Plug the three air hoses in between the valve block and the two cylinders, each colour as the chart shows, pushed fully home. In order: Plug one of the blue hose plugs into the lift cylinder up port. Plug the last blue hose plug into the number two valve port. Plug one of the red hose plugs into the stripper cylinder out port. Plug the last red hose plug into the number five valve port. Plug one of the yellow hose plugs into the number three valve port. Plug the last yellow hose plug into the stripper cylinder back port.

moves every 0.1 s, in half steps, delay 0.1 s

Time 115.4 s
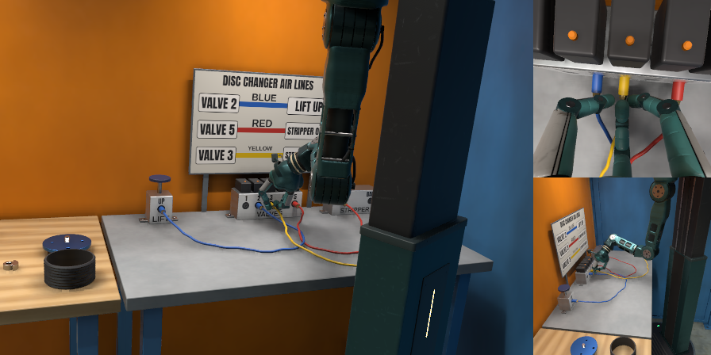C514 R514612617483593533598519497019t500477649i517510650m510494634e539569532

Ri503502502
Rt500501502i500500502
hold
hold
hold
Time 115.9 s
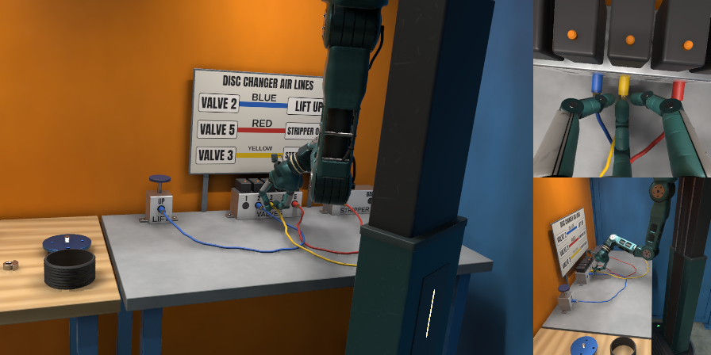C514 R514612617483593533598519497020t500478652i519511652m510494634e539569532

R509482491500502500500
R524466481500506500500
R557468471502518499500
R587482467502528499500
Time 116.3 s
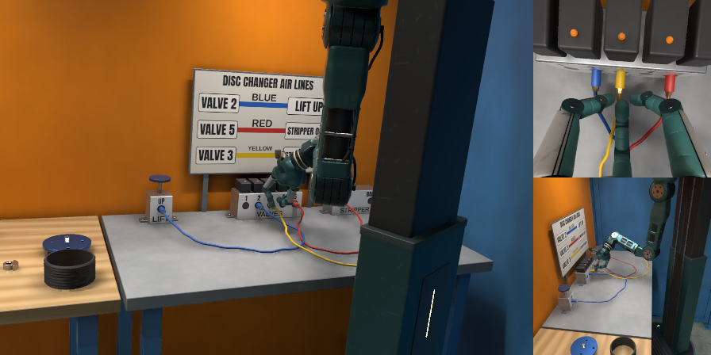C514 R520607614485593534598519492020t500479652i519511652m510494634e539570529

R605492465502534499500
R609498467500536500500
R610502469500538500500
R611502471501538497500
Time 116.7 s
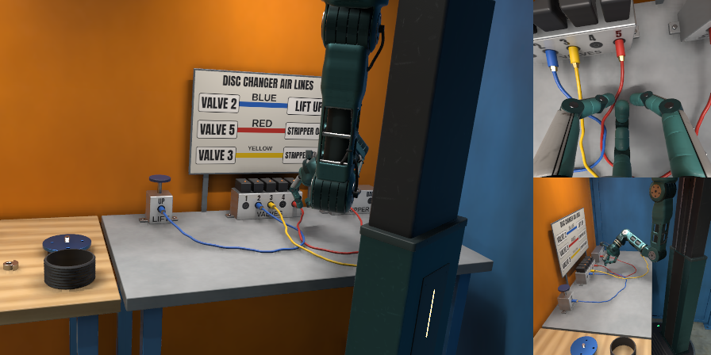C514 R542606607493592538593520469020t500479652i519511652m510494634e538570520

R610502469501536497500
R612502468501536497500
R613502470501538497500
R613502470501538497500
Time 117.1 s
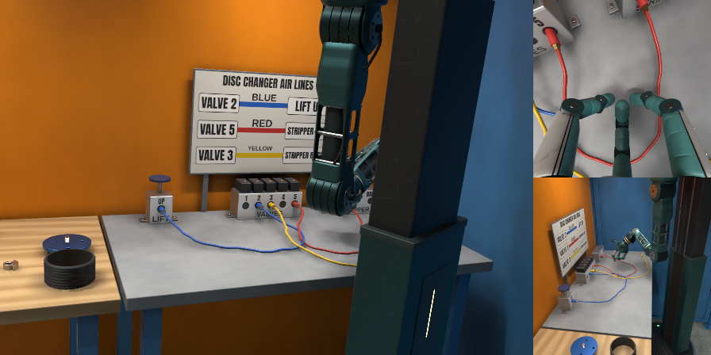C514 R565607601504592539582520446020t500479652i519511652m510494634e537570519

R611502471501538497500
R611502471501538497500
R612502473500538496500
R612502473500536496500
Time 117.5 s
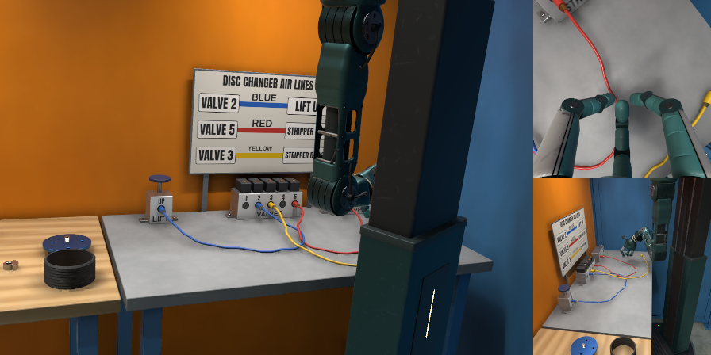C514 R587607595515592537566519427020t500479652i519511652m510494634e540570521

R613500472501536497500
R613500470501538497500
R612500473501538497500
R605502474500536496500
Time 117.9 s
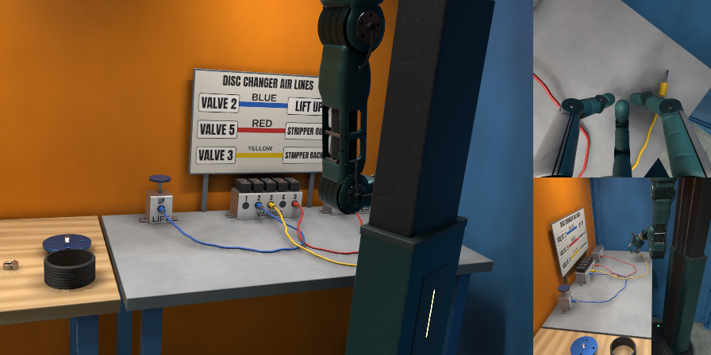C514 R611607590525591533545520413020t500479652i519511652m510494634e547570524

R589504477499530498500
R567508482499524498500
R544512489499516498500
R526514494
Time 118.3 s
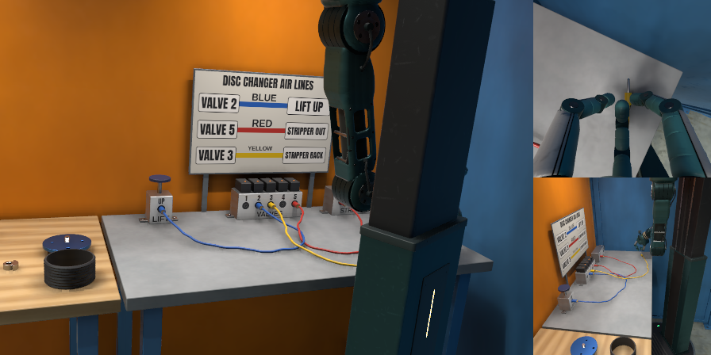C514 R626609586531591528529519406020t500479652i519511652m510494634e553569527

R513510498499504498500
R506506499
hold
hold
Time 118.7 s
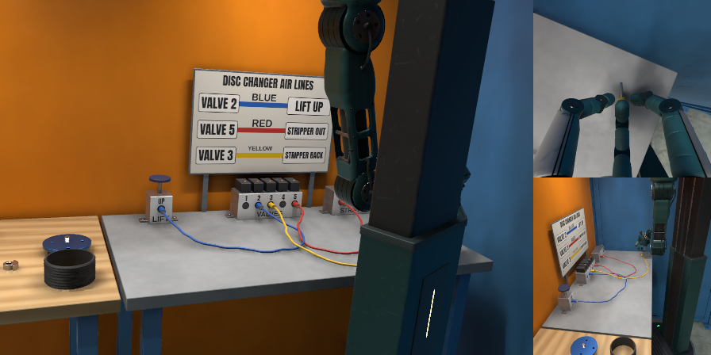C514 R628610585532591527527519406020t500479652i519511652m510494634e554569527

hold
R490524489502496499500
R483546479502492499500
R485548483
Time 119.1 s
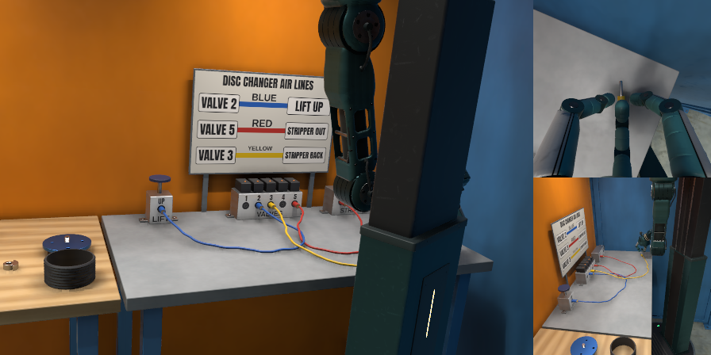C514 R626615584531591529530519407020t500479652i519511652m510494634e552569525

R495534494
R497524499
R500516500
R500508500
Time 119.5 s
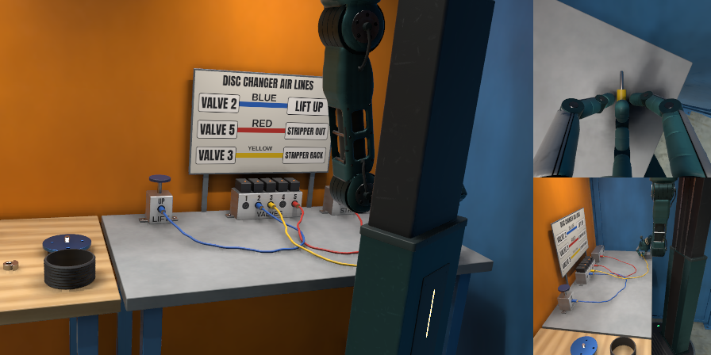C514 R625620583531590529531519407020t500479652i519511652m510494634e551569525

R500504500
hold
hold
hold
Rt500507500i493496501
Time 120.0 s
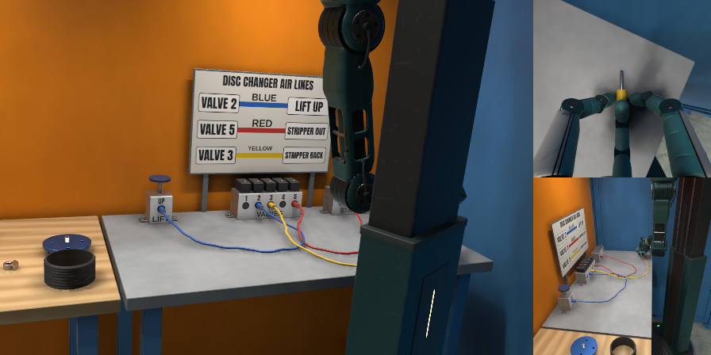C514 R625621583531590529531519407020t500479652i519511652m510494634e551569525

hold
Rt500506500
R500500500t500503500i496498499
Rt500504500i495497498
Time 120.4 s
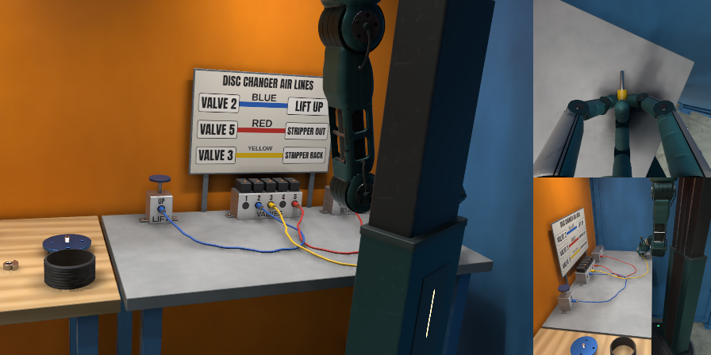C514 R625621583531590529531519407013t500484653i515508654m510494634e551569525

Rt500506499i493496497
Rt500507497i491495495
Rt500508496i489494494
Rt500508495i488493493
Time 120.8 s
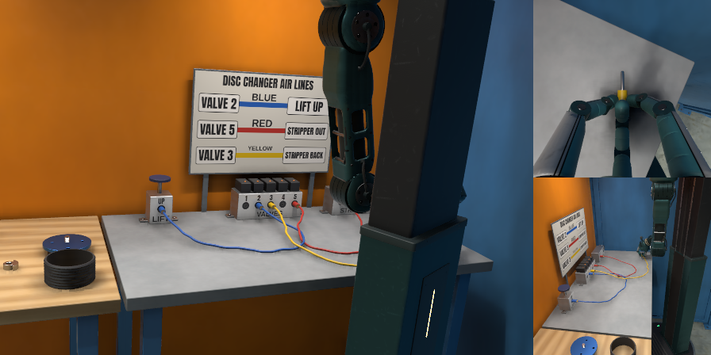C514 R625621583531590529531519407011t500485653i513508653m510494634e551569525

Rt500508494i488493493
hold
hold
hold
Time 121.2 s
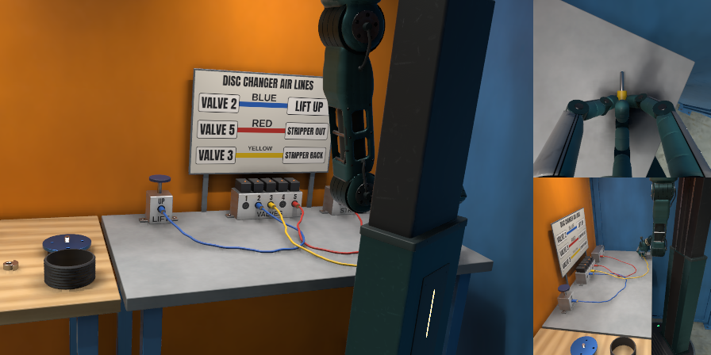C514 R625621583531590529531519407011t500485651i513507652m510494634e551569525

R500498500
hold
R500496500
R500496500
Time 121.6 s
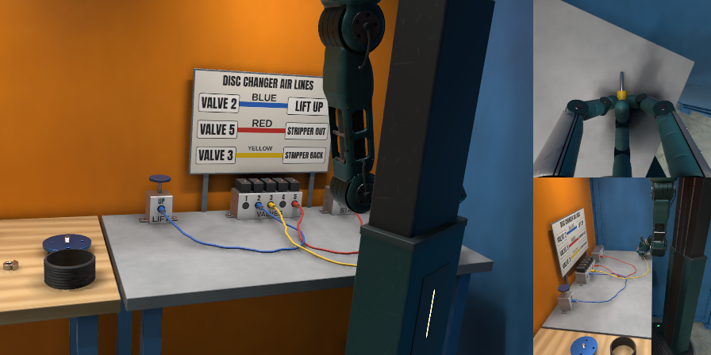C514 R625621583531590529531519407011t500485651i513507652m510494634e551569525

R500494500
R500492500
R500490500
R500486500
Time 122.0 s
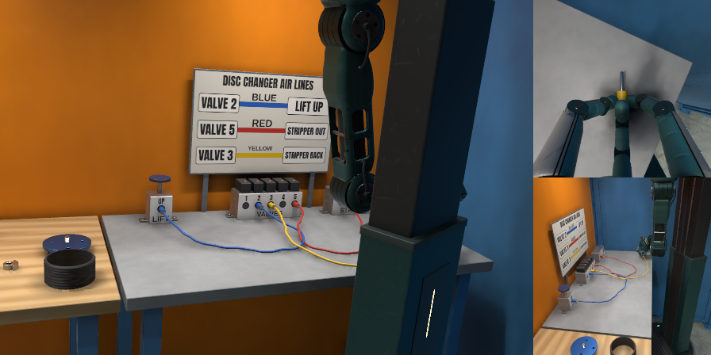C514 R625619583531590529531519407011t500485651i513507652m510494634e551569525

R500482500
R500474500500498500500
R497466504500496500500
R495462516497490499500
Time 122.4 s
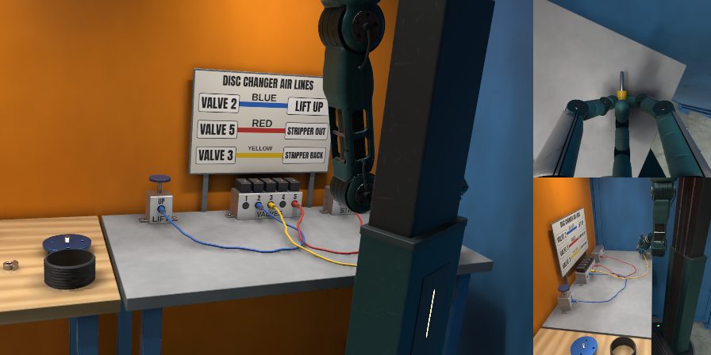C514 R625614583531590529532519407011t500485651i513507652m510494634e552569525

R487464531496482497500
R481476546495474494500
R476490555495468494500
R474498560495464494500
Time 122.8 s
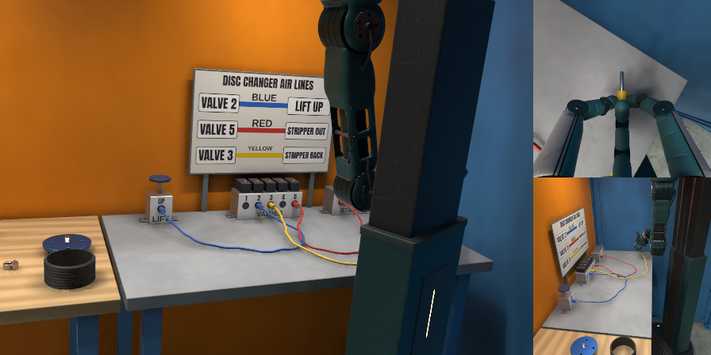C514 R621609591529590531548514413011t500485651i513507652m510494634e555568528

R474498560494462492500
R474498560494464492500
R474498560495464491500
R474496560496464493500
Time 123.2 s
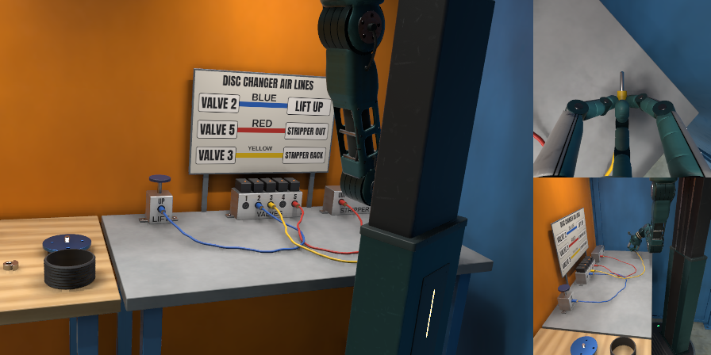C514 R616609604526590534569508428011t500485651i513507652m510494634e559566534

R474498560496464493500
R474498560497464490500
R474498560499464489500
R474496560500464491500
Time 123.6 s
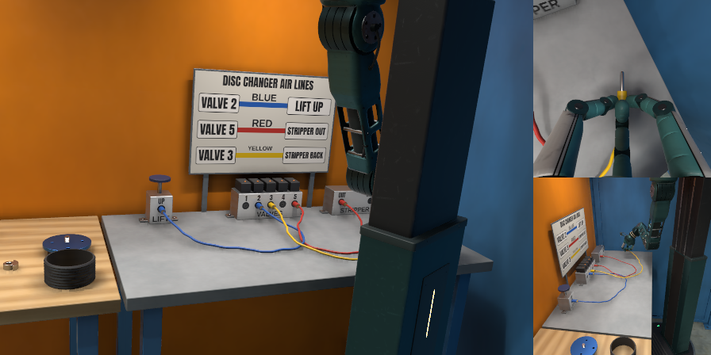C514 R610609616523589539585501448011t500485651i513507652m510494634e563564541

R474496560500464491500
R475498562500464491500
R475498562500464491500
R473498563502462490500
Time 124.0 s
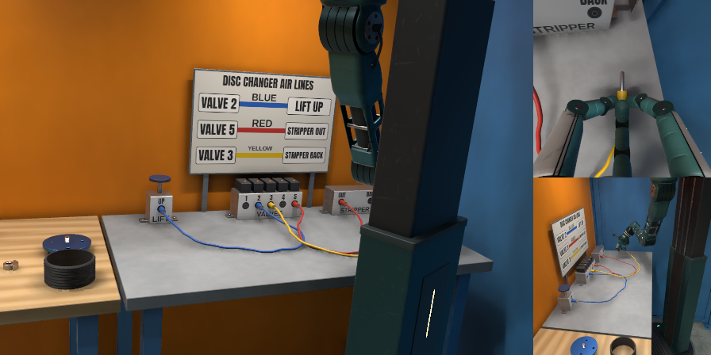C514 R605608629518588544596495471011t500485651i513507652m510494634e567559550

R473498563502464490500
R477506556501472493500
R480512548500482496500
R485516537501490497500
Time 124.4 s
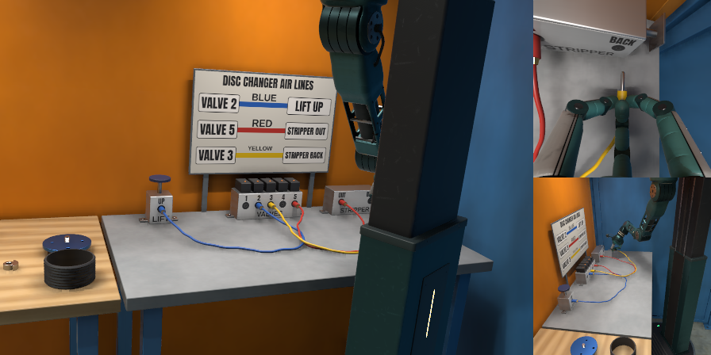C514 R600610641514587548599489491011t500485652i512507652m510494634e569554560

R490512525
R496508513
hold
R498502501
